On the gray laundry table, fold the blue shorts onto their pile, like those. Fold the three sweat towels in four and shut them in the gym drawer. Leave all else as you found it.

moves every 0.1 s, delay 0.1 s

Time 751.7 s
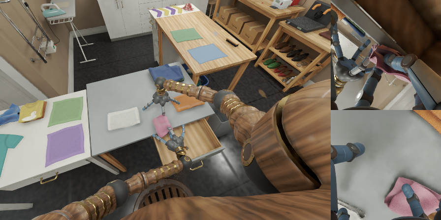C556 R492732412499600501520501402109t500435679i646500657m500564678r354500657e572632351 L507739362468530590510595471001t500507679i616500677m499486681r378500675e446672256 E480556

R497492490501499500500 L498495501
R497491488 L498494501
R497492485501499500500 L499496502
R497493484501498500500 L500497503
R497495482501498500500 L501498504
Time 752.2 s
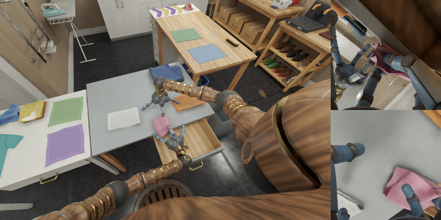C556 R491727407499600503522503402109t500435679i646500657m500564678r354500657e576633350 L507737363468531590510595471001t500508679i616500677m499486681r378500675e446672256 E480556

R498497481501499500500 L500499504
R498499479502499500500e508502496 L500500504
R499499479502499500500e509502495 L500501502
R500499479501498500500 L500502500
R499499479501498500500 L500502499
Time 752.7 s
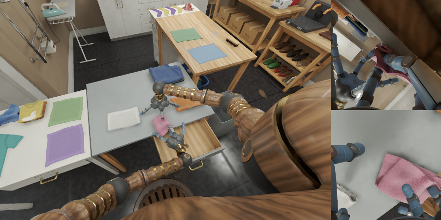C556 R490726397499600506524506403109t500435679i646500657m500564678r354500657e582634347 L508737365468530590510595471001t500508679i616500677m499486681r378500675e446671258 E480556

R499499478501499500500
R500499479501499500500 L499501499
R501501480501499500500
R501503483
R502508488
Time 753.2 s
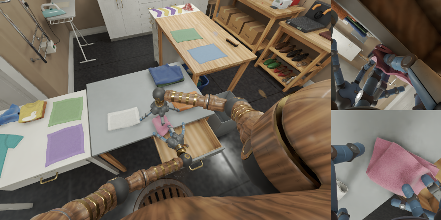C556 R490726386498600509527509404109t500435679i646500657m500564678r354500657e587638342 L508737366468530590510595471001t500507679i616500677m499486681r378500675e447671259 E480556

R501512493
R500514496
R500513498
R500511499
R500509499
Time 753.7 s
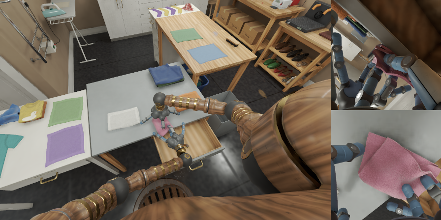C556 R491732383498600508527508404109t500435679i646500657m500564678r354500657e586640340 L508737366468530590510595471001t500507679i616500677m499486681r378500675e447671259 E480556

R500506499
hold
Rm500502501
hold
Lt500468475m501550458r491500494
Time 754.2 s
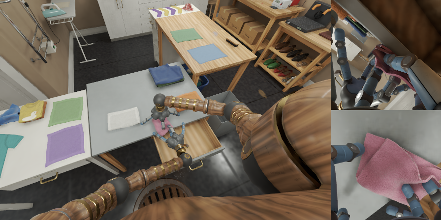C556 R491735383498600507527508404109t500435679i646500657m500564678r354500657e585641340 L508737366468530590510595471001t500507679i616500677m499486681r378500675e447671259 E480556

Rm499502502 L499500499t500478483i508500496m501538471
Lt500498494i520500488m501513489r484500489
Rm499503502 L499499499t500513499i521500487m501494497r478500483
L499498499t500515501i516500489m501490499r482500486
L499498499t500515503i513500490m501489501r491500492
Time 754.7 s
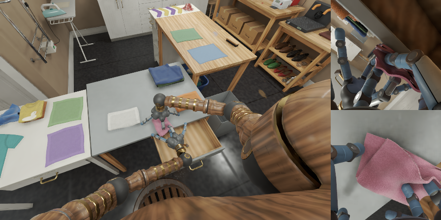C556 R491735383499600507527507404109t500435679i646500657m500564679r354500657e585640340 L508737366468530590510595471007t500512676i634500666m499485677r361500664e447671259 E480556

L499498499t500514504i509500493r496500496
Rm499504501 L500498498t500514505i507500495m500498501
L500498497t500514505m500501500
L500499495t500503502i500500501m500506497r500500501
L501500494t500494498i495500505m500514493r506500505
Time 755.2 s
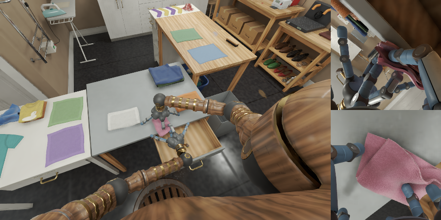C556 R491735383499600507527507404109t500435679i646500657m500564679r354500657e585640340 L508735365468530590510595471024t500522677i646500657m500478678r354500657e446672258 E480556

L502501492t500487494i492500507m500521488r507500506
Rm499505501 L503500489t500487493i492500507m500518488
Rm499505500 L503499487t500500499i497500502m500502497r498500499
L503499486t500516503i503500497m500483504r493500494
L503501485t500527505i505500496m500470507r491500493
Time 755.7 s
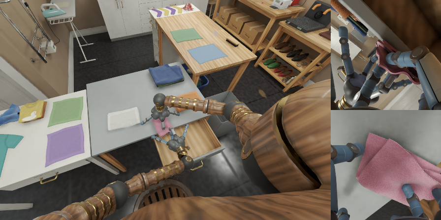C556 R491735383499600507527507404110t500435679i646500657m500565679r354500657e585640340 L509735360468531590510595471006t500515674i637500666m500489671r363500665e446672255 E480556

L503503484t500524504m500471507r493500494
L502505486t500513502r496500496
L501506488i505500496
L500507491i504500496r498500498
L499508493r497500497
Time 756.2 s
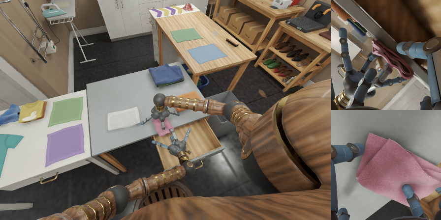C556 R491735383499600507527507404111t500435679i646500657m500565678r354500657e585640340 L511738353468530590510595471063t500542679i643500660m500458679r358500661e447674251 E480556

Rm499503501 L499505496i504500496r497500497
Lr495500496
hold
Lr496500496
Lr499500499
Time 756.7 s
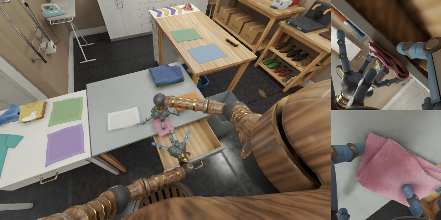C556 R491735383499600507527507404110t500435679i646500657m500565678r354500657e585640340 L511740352468530590510595471064t500542679i642500661m500458679r354500658e447673251 E480556

R499501497502499501500 L498500500
R499502496m499503502 L498501502
R500502496502500501500 L497502503
R500502495 L497502504
R500502495 L496501505
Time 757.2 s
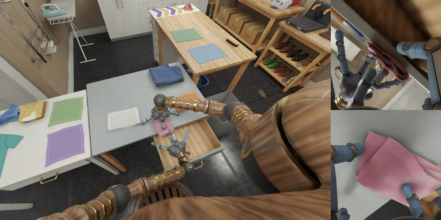C556 R491735383498600508527509404108t500435679i646500657m500563679r354500657e586641339 L510741354468530590510595471064t500542679i643500661m500458679r354500657e447673252 E480556

R500503495 L496501506
R501503495m498508501 L495501506
R501502495m498509501 L495500506499500499500
R501502495m498511501 L496500506
Rm499512501 L496499506500500500500t500498500i503500497m500503500
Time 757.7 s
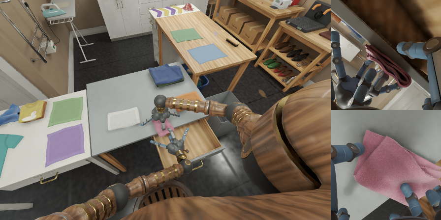C556 R491735381498600508527509404106t500435679i646500657m499561679r354500657e587641338 L508742358468532589511595470064t500542679i643500661m500458679r354500657e447673253 E480556

L496499505t500495500m500505500
Rm500511502 L496500505m500505500
Rm500511502 L497500504t500495500i504500496m500505500
L497499503t500495500m500505500
Rm500509501 Lt500495500m500505500
